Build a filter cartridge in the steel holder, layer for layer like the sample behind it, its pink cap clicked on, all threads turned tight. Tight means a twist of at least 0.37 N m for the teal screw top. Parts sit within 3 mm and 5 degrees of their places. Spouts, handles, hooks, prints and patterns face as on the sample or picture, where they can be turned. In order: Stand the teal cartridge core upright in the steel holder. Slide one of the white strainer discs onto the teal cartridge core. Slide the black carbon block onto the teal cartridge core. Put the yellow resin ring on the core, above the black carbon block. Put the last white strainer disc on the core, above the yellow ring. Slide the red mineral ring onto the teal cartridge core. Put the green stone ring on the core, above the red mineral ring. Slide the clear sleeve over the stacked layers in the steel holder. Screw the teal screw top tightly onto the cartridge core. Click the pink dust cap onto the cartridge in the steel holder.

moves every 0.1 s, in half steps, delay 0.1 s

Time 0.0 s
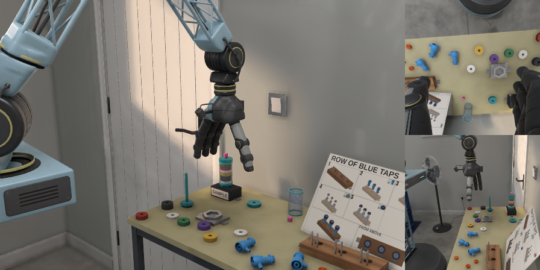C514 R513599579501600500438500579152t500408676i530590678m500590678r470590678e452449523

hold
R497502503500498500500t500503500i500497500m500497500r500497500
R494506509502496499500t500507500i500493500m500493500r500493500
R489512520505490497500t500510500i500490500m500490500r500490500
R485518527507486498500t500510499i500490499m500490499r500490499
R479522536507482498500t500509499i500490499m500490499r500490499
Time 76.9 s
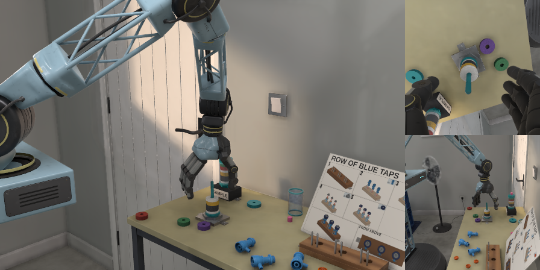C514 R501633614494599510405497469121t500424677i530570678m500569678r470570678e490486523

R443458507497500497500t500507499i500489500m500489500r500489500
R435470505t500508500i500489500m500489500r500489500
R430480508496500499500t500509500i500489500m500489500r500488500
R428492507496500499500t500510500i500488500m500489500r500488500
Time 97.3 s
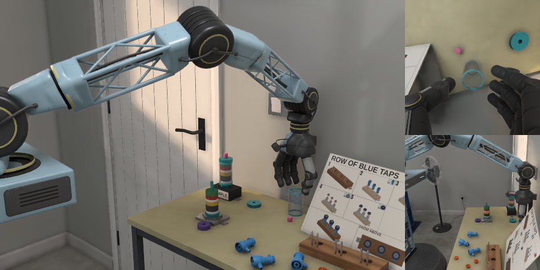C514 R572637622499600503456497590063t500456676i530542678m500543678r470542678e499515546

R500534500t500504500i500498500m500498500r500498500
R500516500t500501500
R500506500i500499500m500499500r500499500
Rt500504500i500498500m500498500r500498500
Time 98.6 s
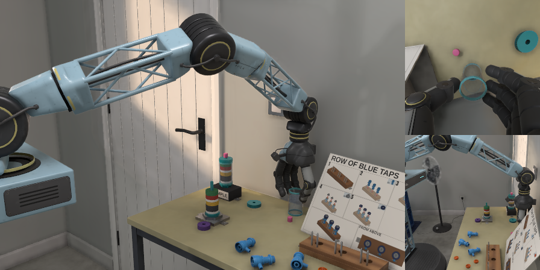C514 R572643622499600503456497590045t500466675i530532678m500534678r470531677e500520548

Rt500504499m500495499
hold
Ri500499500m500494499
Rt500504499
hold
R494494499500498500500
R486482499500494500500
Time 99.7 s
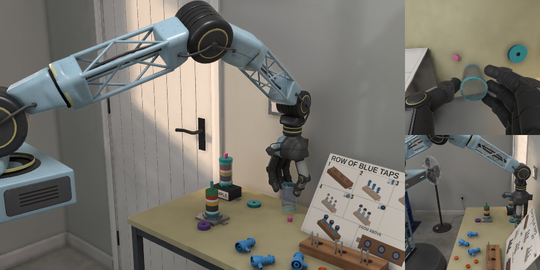C514 R565637621499600503446497584044t500467675i530530678m500535678r470530677e498512545

R420444491500462502500e480430462
R422448490500460502500
R424450492500460502500
R423454494500460502500
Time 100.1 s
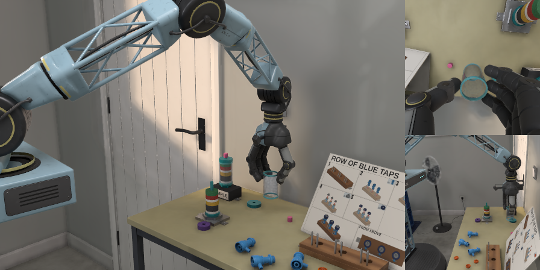C514 R549626619499600502425498567044t500467675i530530678m500535678r470530677e494497538

R424456492500460502500
R424456490500460502500
R422456491500460502500
R422456491500460502500
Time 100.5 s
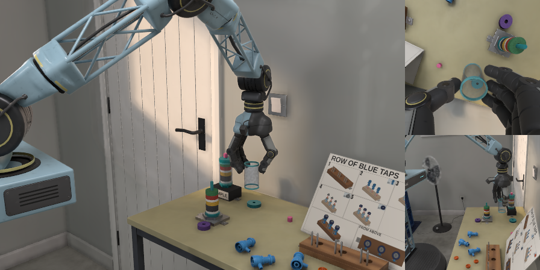C514 R534617617499600502410498543044t500467675i530530678m500535678r470530677e488486533

R418458491500462502500
R412460491498462501500
R410466491498464501500
R414474492500466502500e475468477
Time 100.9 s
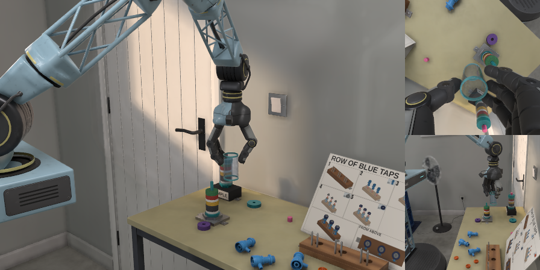C514 R517609615499600501402498518044t500467675i530530678m500535678r470530677e481475528

R430488491500476502500
R454506493500488502500
R476514498
hold
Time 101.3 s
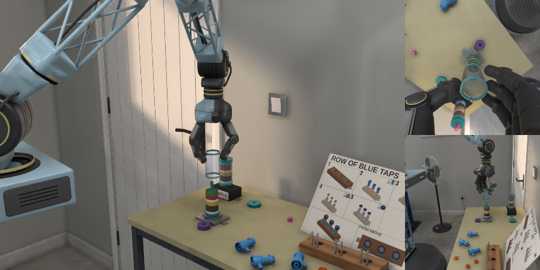C514 R504608614498600500400498504044t500467675i530530678m500535678r470530677e477470525

hold
hold
R502508500500500502500
R502520500
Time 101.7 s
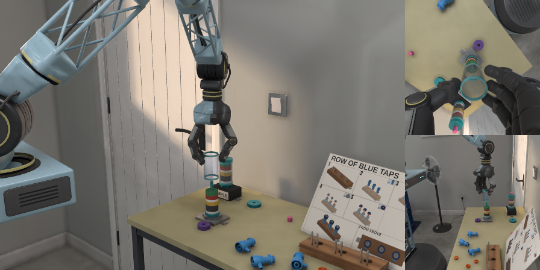C514 R504609614498600500400498504044t500467675i530530678m500535678r470530677e477470526

R502534500
R500540502
R498536501498500500500
R500528500
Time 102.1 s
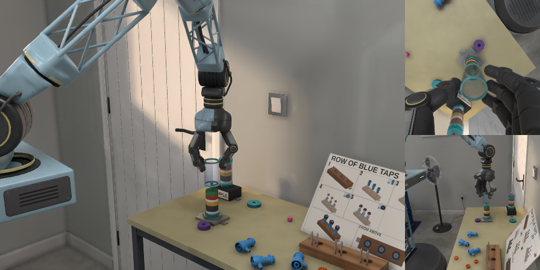C514 R504615614497600500400497504044t500467675i530530678m500535678r470530677e480473528

R500514500
hold
hold
hold
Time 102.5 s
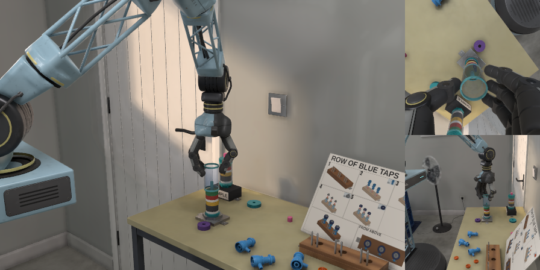C514 R504618614497600499400497504044t500467675i530530678m500535678r470530677e481475529

hold
R500502500502500500500
R500506500
R502510500
R500516500
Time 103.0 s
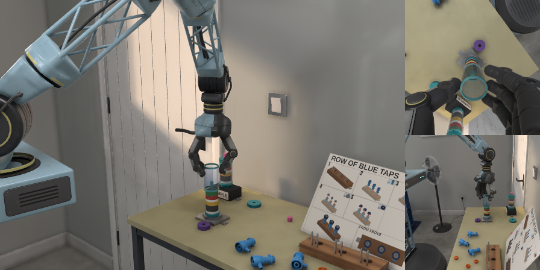C514 R504619614497600500400497504044t500467675i530530678m500535678r470530677e481476529

R500524500
R500536500
R500548500
R500556502
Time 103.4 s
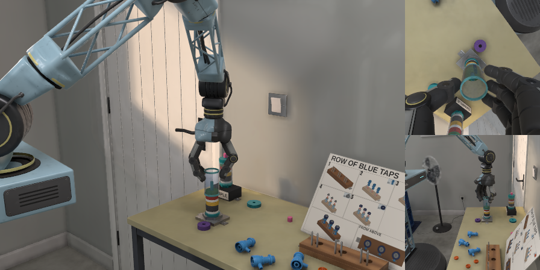C514 R504625614497600500400497504044t500467675i530530678m500535678r470530677e484480532

R498558500
R500552500
R500540500
R500528500
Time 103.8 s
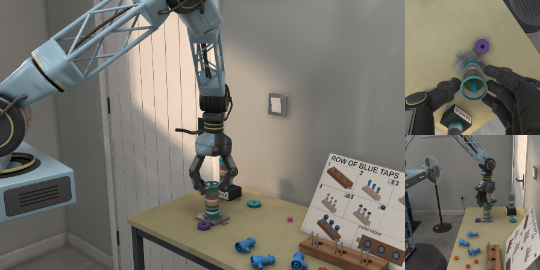C514 R504636614497600500400497504044t500467675i530530678m500535678r470530677e487485536

hold
hold
hold
hold
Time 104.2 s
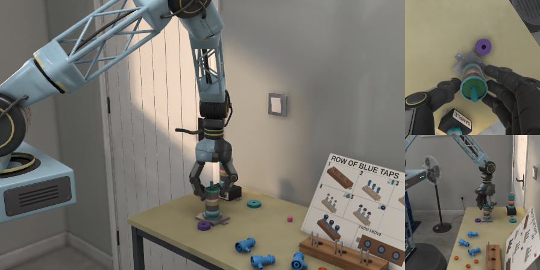C514 R504638614497600500400497504044t500467675i530530678m500535678r470530677e487486536

Rt500503500m500495499
Rt500501500m500498500
Rt500499500m500501500
Ri500501500r500501500
R500502500t500499500i500502500m500501500r500502500
Rt500499500m500501500
Rt500497500i500504500m500503500r500504500
Rt500493500i500508500m500507500r500508500
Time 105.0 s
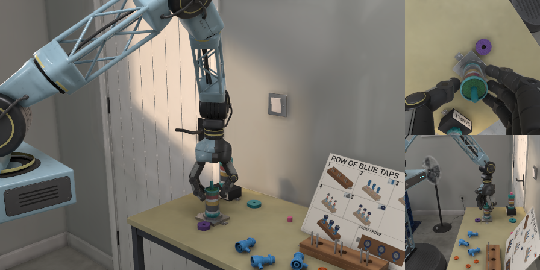C514 R504638614497600500400497504048t500466675i530531678m500537678r470532678e487486536

Rt500491500i500509500m500507500r500509500
Ri500507500m500504500
Rm500501500
Rm500499500
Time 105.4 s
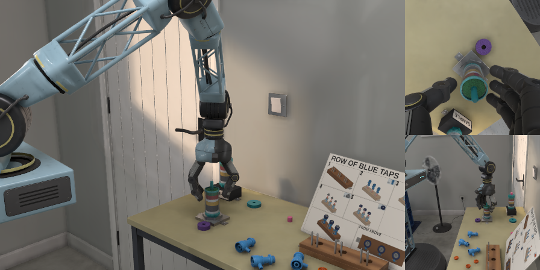C514 R504638614497600500400497504062t500457675i530540678m500543678r470540678e487486536

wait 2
R500486500500498500500t500498500i500502500m500501500r500502500
R500468500500494500500
R504444501500490498500
R507426506500486498500e485468470
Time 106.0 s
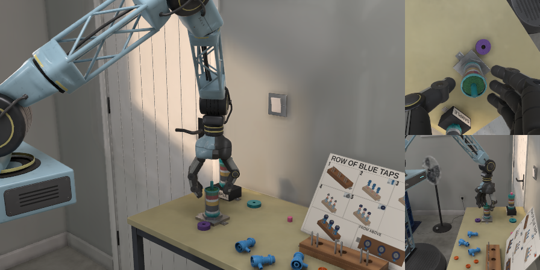C514 R504633614497600500400497500064t500455675i530542678m500543678r470542678e486483534

R519418515500482498500
R532420522500480500500
R547444534500480500500
R558476543500482500500
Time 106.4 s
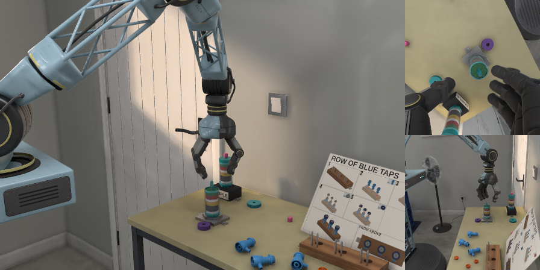C514 R509619617498600500401498489064t500455675i530542678m500543678r470542678e484479530

R568516549500480498500
R575542555500476498500
R573560555500474498500
R570572550500474498500
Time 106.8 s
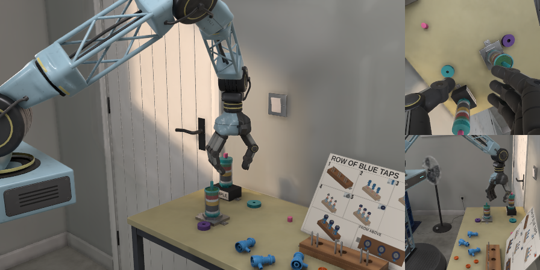C514 R524623629498600499404498472064t500455675i530542678m500543678r470542678e492493537

R565580547503476497500
R560584543503478497500e532594537
R550580539503480497500e526588535
R542574531501484496500e519578531
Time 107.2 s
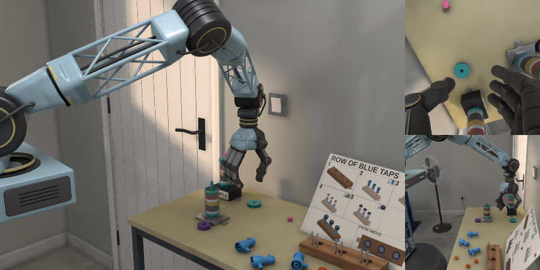C514 R536639638499600500410499457064t500455675i530542678m500543678r470542678e499513545

R530556522501490496500
R517540514
R509520506
hold
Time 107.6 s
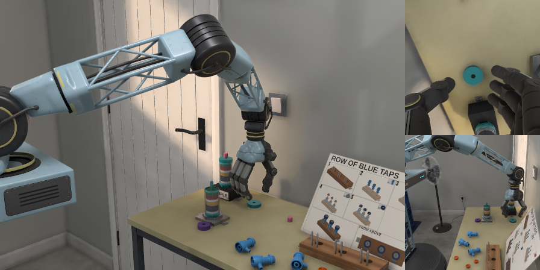C514 R541648641500600500412500453065t500455675i530542678m500543678r470542678e500521549

hold
hold
R500510500
R500522500
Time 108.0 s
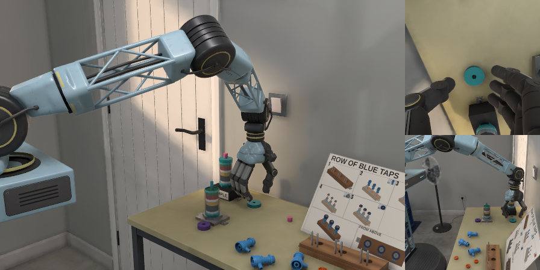C514 R541648641500600500412501453065t500455675i530542678m500543678r470542678e500521549

R498534500
R500536500t500501500i500499500m500498500r500499500
R500532500t500505500i500496500m500495500r500496500
R500524500
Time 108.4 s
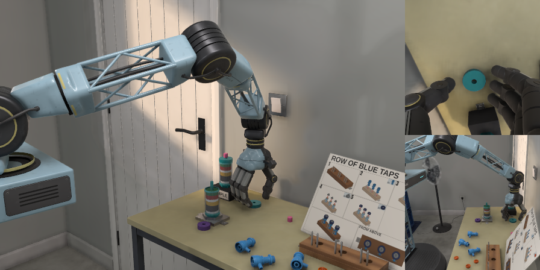C514 R541654641500600500412500453064t500455675i530542678m500542678r470542678e501525550

R500512500t500503500i500499500m500499500r500499500
R500504500t500511498i500495499m500495499r500495499
Rt500522494i500488498m500488498r500488498
Rt500531490i500483497m500482497r500483497
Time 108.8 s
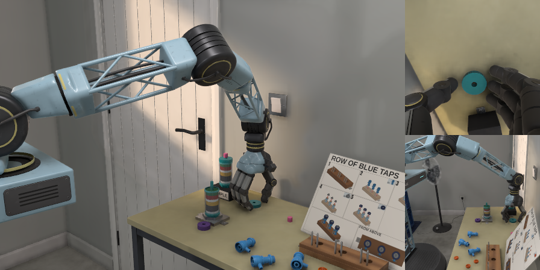C514 R540656641500600500412500453046t500467674i530535677m500536677r470535677e501527551

Rt500527491i500484497m500482497r500484497
Rt500522493i500487498m500479496r500487498
Rt500516496i500491499m500474494r500491499
R500508498500500500500t500515495i500493499m500477495r500493499
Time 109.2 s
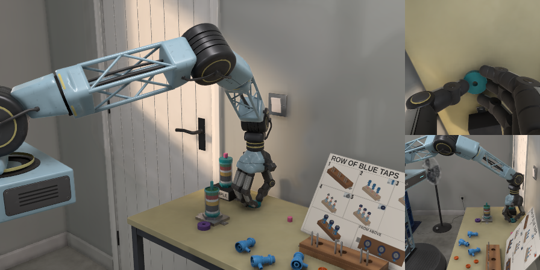C514 R541656641501600501412501453030t500482670i530518674m500536678r470518674e501526551

Rt500513497i500496500m500477496r500496500
Rt500509498i500500501m500479497r500500501
Rt500505500i500503502m500481497r500503502
R499510498t500502500m500486498
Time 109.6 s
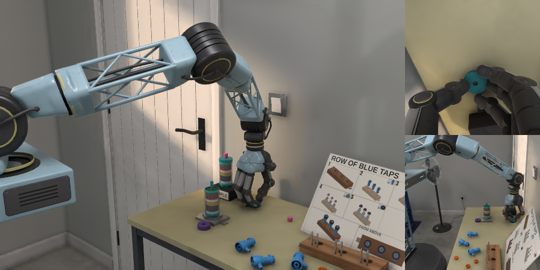C514 R541655641501600501412502453030t500483671i530516675m500536679r470516675e501526550

Rt500501500i500501500m500496499r500500499
Rt500500499i500498499m500501500r500498499
Ri500499499r500499499
Rt500499500i500500499m500500499
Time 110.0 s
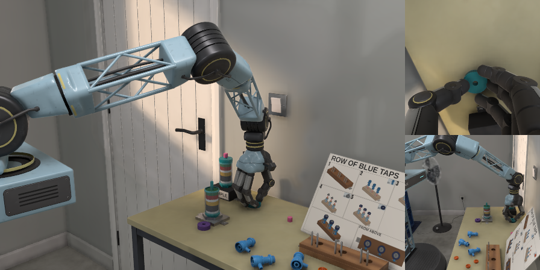C514 R541656641501600501412502453032t500483670i530517675m500538680r470516674e501526550

Rt500498501i500501500m500500499r500501500
Rt500496501i500503500m500503499r500503500
Rt500487503i500511501m500506499r500511501
Rt500477505i500517503m500508500r500517503
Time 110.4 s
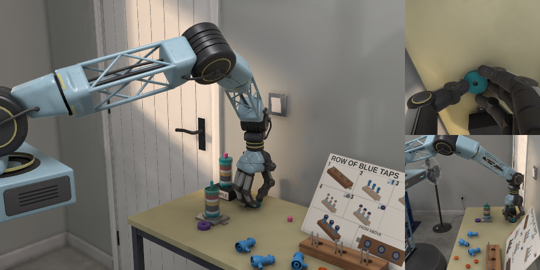C514 R541656641501600501412502453034t500482670i530518675m500540679r470517674e501526550

Rt500468506i500519503m500509500r500520503
Rt500466504i500516502m500507499r500517502
Rt500476502m500505500r500511501
Rt500496500
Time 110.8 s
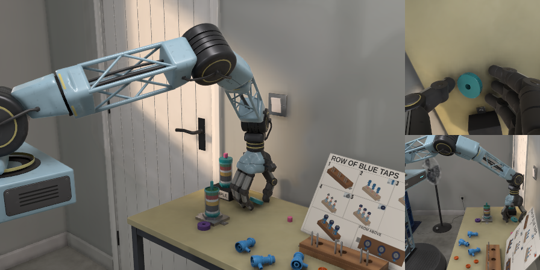C514 R541656641501600500412501453072t500451676i530539678m500546678r470539677e501526550

Rt500507500i500504501m500505501
Rr500502501
Ri500503501m500505501
Rt500503500m500505500
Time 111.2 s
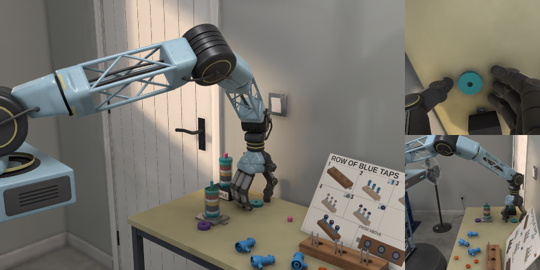C514 R541656641500600500412500453073t500453676i530542678m500549678r470542678e501526551

Rt500502500r500501500
hold
Ri500503500m500499500
Rm500497500
Rm500496500r500502500
Ri500502500m500498500
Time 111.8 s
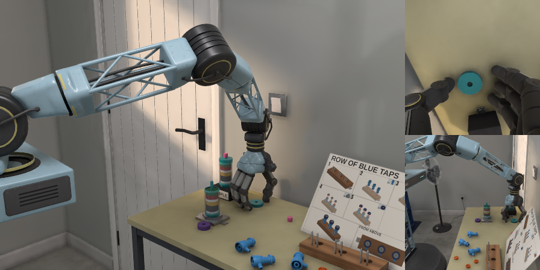C514 R541656641500600500412500453074t500455676i530543678m500552678r470542678e501527551

Ri500500501m500496500r500501500
R499498498500498498500m500495500
R495490495500492498500
R496478493502486499500i500500499m500495500
R497464495502480500500i500500499m500496500
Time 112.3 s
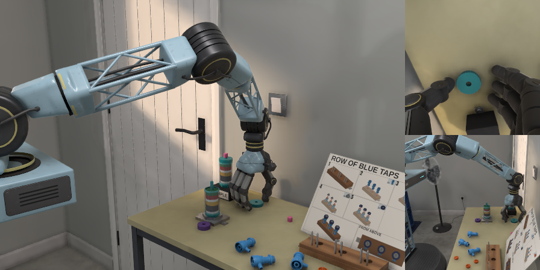C514 R540654640501600501414501449068t500455676i530543679m500546678r470542678e501524549

R500462500500478500500
R504468507500482500500m500498500
R504482507500490500500
R503492505
